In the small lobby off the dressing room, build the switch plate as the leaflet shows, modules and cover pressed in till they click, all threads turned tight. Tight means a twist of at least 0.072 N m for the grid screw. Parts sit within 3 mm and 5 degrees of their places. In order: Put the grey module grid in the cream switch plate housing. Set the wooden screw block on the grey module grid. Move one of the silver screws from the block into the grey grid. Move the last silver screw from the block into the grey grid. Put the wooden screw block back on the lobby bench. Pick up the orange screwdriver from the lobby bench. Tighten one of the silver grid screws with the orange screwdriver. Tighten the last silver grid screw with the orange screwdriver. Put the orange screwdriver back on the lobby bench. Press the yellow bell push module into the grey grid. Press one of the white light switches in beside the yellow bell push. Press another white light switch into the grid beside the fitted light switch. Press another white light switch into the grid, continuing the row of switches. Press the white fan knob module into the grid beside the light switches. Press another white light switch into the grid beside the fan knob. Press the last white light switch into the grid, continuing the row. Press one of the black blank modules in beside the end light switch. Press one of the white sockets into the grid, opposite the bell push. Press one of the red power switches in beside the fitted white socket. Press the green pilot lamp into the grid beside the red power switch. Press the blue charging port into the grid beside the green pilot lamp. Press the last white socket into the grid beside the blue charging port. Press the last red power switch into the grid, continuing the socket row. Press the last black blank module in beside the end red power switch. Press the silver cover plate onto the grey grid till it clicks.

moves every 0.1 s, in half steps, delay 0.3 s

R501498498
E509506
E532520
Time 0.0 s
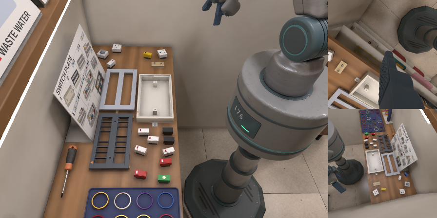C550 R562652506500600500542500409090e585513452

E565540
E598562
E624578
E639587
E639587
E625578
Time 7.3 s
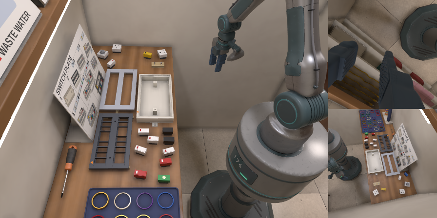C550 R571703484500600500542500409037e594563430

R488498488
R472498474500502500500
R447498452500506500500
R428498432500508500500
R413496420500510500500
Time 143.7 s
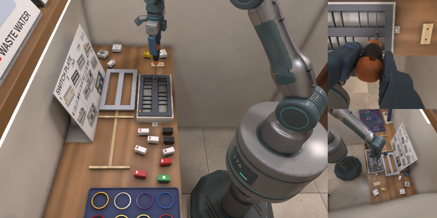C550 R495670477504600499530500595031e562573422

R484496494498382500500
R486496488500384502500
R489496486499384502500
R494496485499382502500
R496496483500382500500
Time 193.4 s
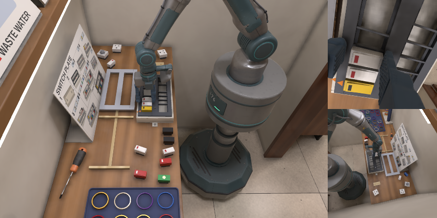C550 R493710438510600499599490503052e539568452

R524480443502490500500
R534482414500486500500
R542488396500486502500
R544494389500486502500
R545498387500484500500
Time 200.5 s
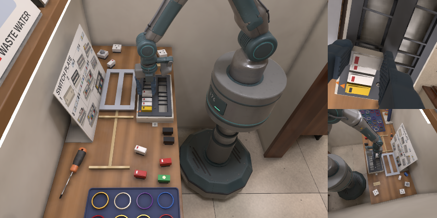C550 R492707444509600500600491503044e541566456

R502520500
R502518500
R502518500502500498500
R502514500
hold
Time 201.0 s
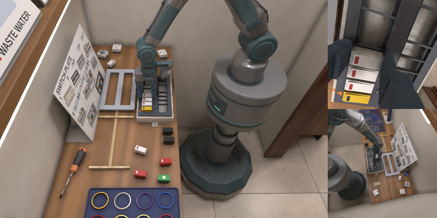C550 R492711444509600500600491503044e538569455

hold
R502504500
R502500500500500498510
R502498500500500498508
hold
hold
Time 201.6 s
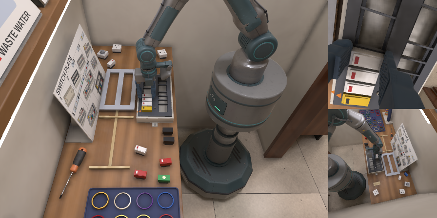C550 R492712444509600500600491502044e538569455

hold
R504496500
R504492500
R504482500
R504474502
R495472510500508500500
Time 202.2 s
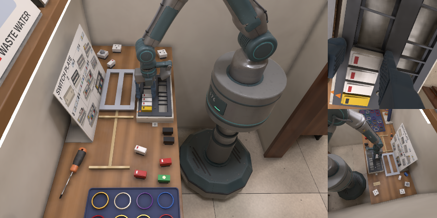C550 R492711444510599500599490502052e538569455

R483476519500518500500
R462480541498532500500
R442484560496546502500
R431490577496554502500
R428494581496556503500
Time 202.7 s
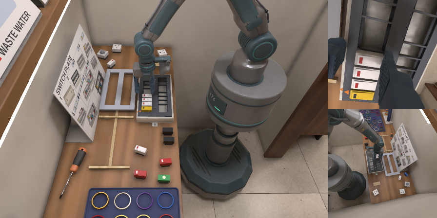C550 R488706448510600499599490490052e540567459

R426496580497556503500
R426498580497556503500
R425498581499556503500
R425498582499556503500
R424498581499556506500
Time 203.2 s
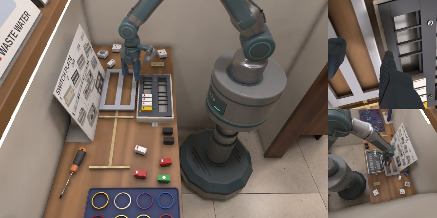C550 R469704469506599490582490443052e532573472

R425498580499556507500
R423496582499558507500
R424496582501558506500
R424498582502556505500
R424498582500556506500
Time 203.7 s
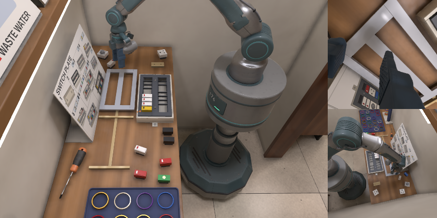C550 R448704491497599488543490410052e524583484

R424502583500556506500
R426506581501556506500
R434516572504554506500
R443524563504548506500
R460524542503536504500
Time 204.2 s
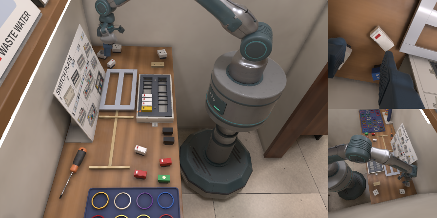C550 R427705513488599491493490401052e516598494

R477518524501522504500
R493508511
R501500502
R502496499503500501500
hold
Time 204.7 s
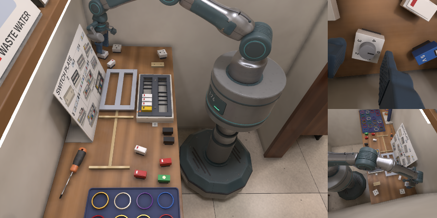C550 R417711523484599496466491406052e511610498

hold
hold
hold
R505496496
hold
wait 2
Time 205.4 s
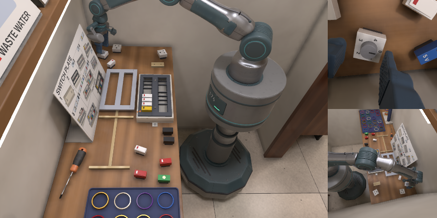C550 R417711523484599497466492406052e511610498

R501502497
R501508496501500502500
R501514497
R504518499
R504520499
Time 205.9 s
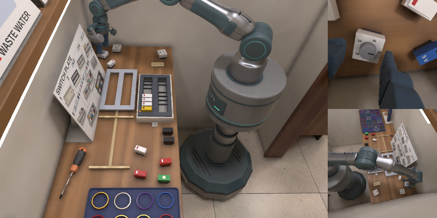C550 R417712523484599497466492406052e511610498

R504516499
R502510499
R503506501500500500460
R504502501500500500460
R504498501500500500460
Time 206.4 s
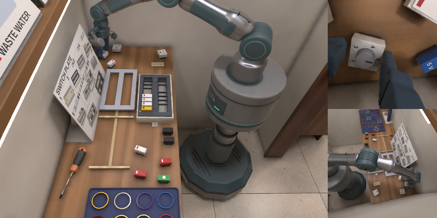C550 R417717523483599497466492406052e510613498

hold
R502496499501500502490
R502496499501500502490
R504494499500500500490
R505486496
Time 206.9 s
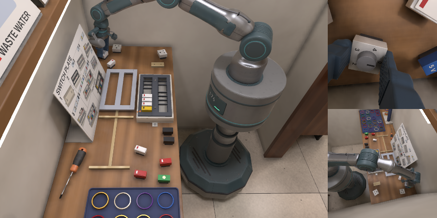C550 R417718523483599497466492406044e510613498

R509474490500504500500
R524452473500516500500
R544434452500528500500
R562432434500536500500
R571446425500540500500
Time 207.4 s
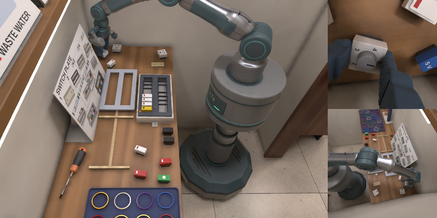C550 R419713521483599498462491408044e512607497

R575466417499540498500
R579482414499540498500
R581492412499542498500
R581494411499542499500
R581496412499540499500
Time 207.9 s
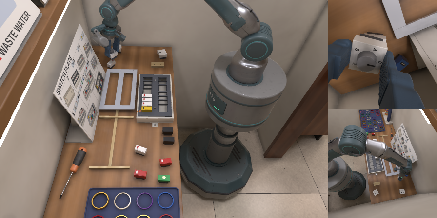C550 R437702501483598504432491427044e524583484

R580498411498540499500
R582498411498540499500
R582496409498540499500
R582496411498540499500
R580500412500540500500
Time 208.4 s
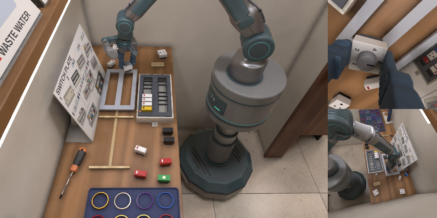C550 R458701478485598509410490457044e535571470

R573506419501538498500
R565512430499536498500
R548514450498526500500
R529514471498516500500
R513508487
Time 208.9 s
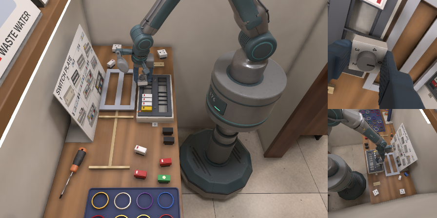C550 R477703457489598514401490490044e543565458

R504502496
hold
hold
hold
hold
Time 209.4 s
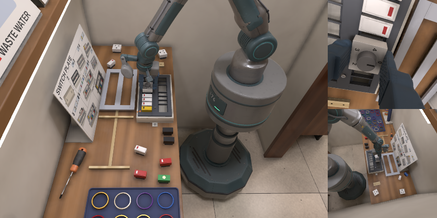C550 R481705453490599514400491497044e543565456

R500498502
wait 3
R502504496
R502512496498500498500
R502518496
R502520498
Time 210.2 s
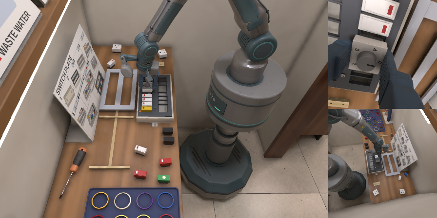C550 R481705453490599514400491497044e542566456

R502522498
R502520500
R502516500
R502512498
R502512498
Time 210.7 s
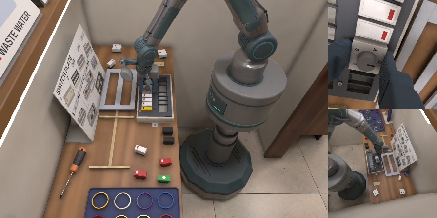C550 R481711452492599513400492497044e538569455

hold
hold
R502506498
R502500498500500502510
R502500498500500502508
hold
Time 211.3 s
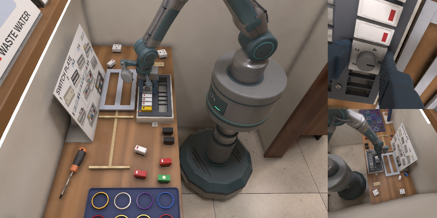C550 R481712452492599513400492497044e538569455

hold
R504496500
R502494500
R500490500
R500480500
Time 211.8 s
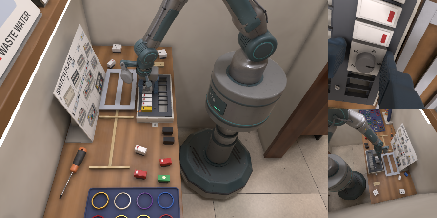C550 R480712452491599513400491497052e538569455

R500472500
R502466496498502500500
R503464486498506500500
R500462454496510500500
R498464418496514500500
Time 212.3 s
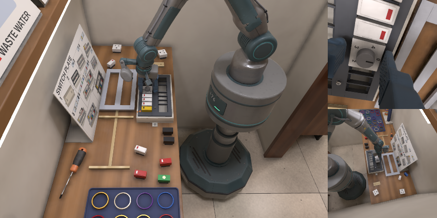C550 R480708452491599513400491498052e541566456

R496478392494514500500
R497492382494514500500
R496498378494516500500
R496498376494516500500
R497498378494514501500
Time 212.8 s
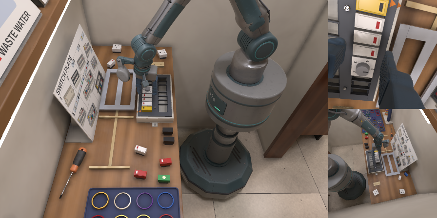C550 R479701434492599510401491508052e544566447

R497500377492514501500
R496510379492514503500
R496522383493516503500
R498534396492514502500
R497540414494512501500
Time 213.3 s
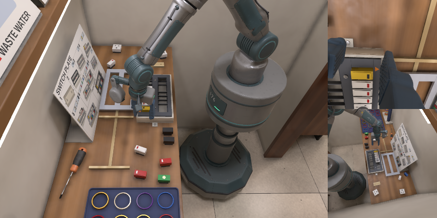C550 R478701402493600507403491522052e542573432

R498534442494508502500
R498524465496506501500
R498510488
hold
R501498502
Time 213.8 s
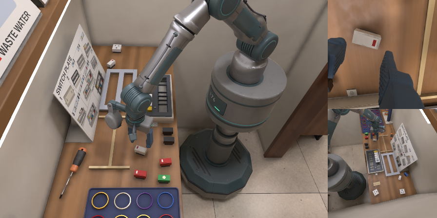C550 R478710379492600504406491533052e539582420

hold
hold
hold
R501498504
hold
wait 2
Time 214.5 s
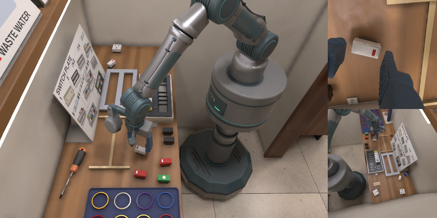C550 R477711378492600503406491534052e538583420

R503502503
R504508505
R504516505
R503522503
R503522501
R503518501
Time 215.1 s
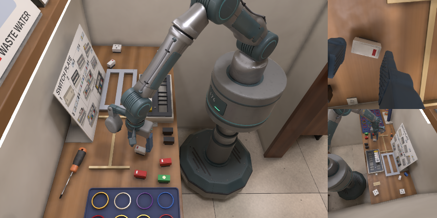C550 R478712378492600503406491534052e538584420

R503510501
R503506501500498500460
R503500501500498500460
R503498501500500500460
R501496502500500500490
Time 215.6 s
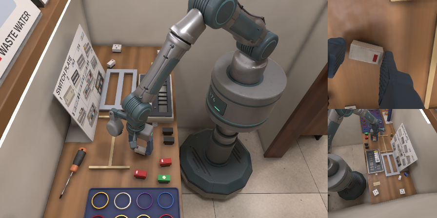C550 R478717378492600503406491534052e536586418

R501496502500500500490
R502486506500500500490
R502470514
R503446543498494501500
R503428575500490500500
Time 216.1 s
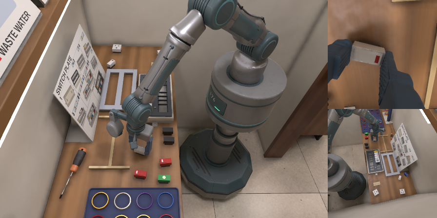C550 R478718378492600504406492533044e537586418

R504418597500488500500
R505420607500488500500
R505434616500486500500
R506450624502486500500
R506472629502486498500
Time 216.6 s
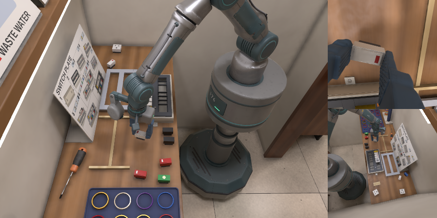C550 R479702394491600502404491526044e544571433

R505486633502488498500
R506496635502488500500
R507498634502486500500
R506502634502486500500
R506508632502486500500
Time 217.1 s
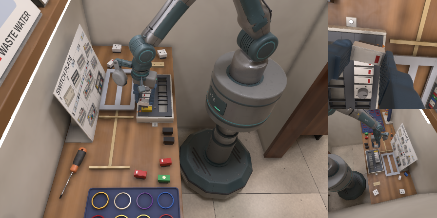C550 R479693427492600500401492515044e549562451

R506532612502486500500
R506556584502486500500
R504560546502490500500
R502544516502494502500
R502520502
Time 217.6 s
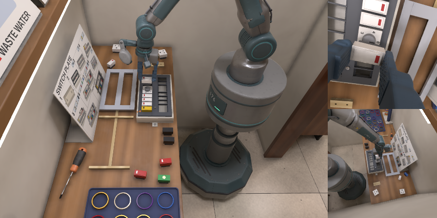C550 R480698459492600499400492502044e546562465

hold
hold
hold
hold
hold
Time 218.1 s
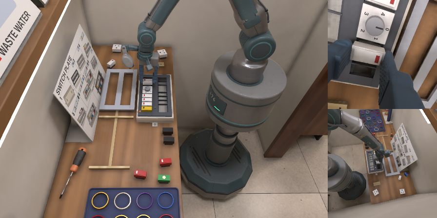C550 R480705463491600500400491498044e543565466

R504498496
hold
hold
R502498498
hold
hold
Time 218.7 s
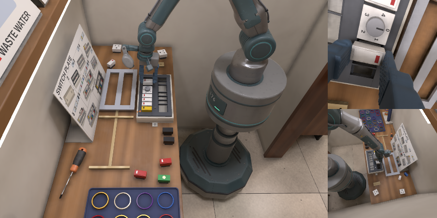C550 R480706463491600500400491498044e543565466

R502504500
R502510502498500502500
R502518500
R502520500500500502500
R502520498
R502520498
R502518498
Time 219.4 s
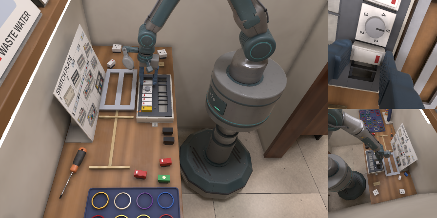C550 R480709463490600499401490498044e540566466

R502520498
hold
hold
R504506498
R504502498500500502510
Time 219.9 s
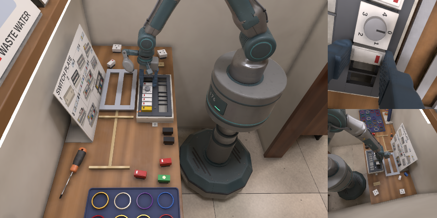C550 R480712463491600499400491498044e538568466

R504500498500500502508
hold
R504500498
hold
R502496498
R500492498
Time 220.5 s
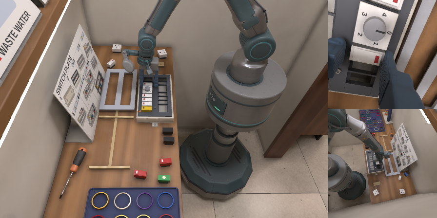C550 R480712463490600499401490498052e538568466

R500482498
R500472502
R493472510500494500500
R479476519500484500500
R455480537500470500500
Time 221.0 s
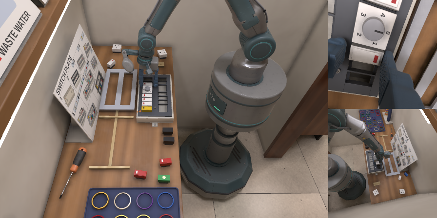C550 R480710463490599499401490498052e540566466

R436482555500458500500
R421488569500452500500
R417494573500448500500
R416498574500448500500
R416498573502448501500
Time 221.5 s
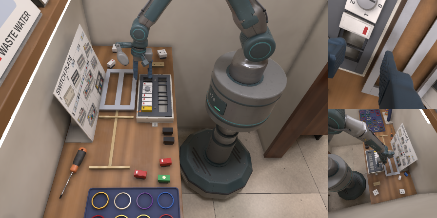C550 R469705472491600497404490474052e536570472

R415502575502448501500
R417506573502448501500
R424516567501450501500
R436522557501454501500
R456524539501468502500
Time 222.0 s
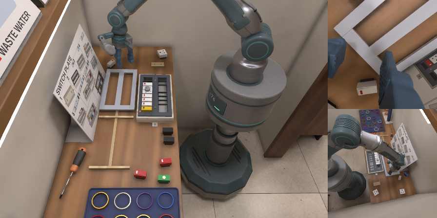C550 R446705492494600493427491432052e523585484

R475518524502480503500
R492508509
R499500503501498502500
hold
hold
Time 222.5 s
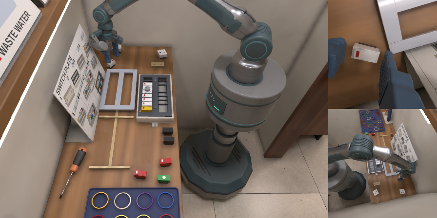C550 R432711503496600492451491413052e515598489

R501502497501502502500
R500508496
R500516496501502502500
R502520499
R504520500
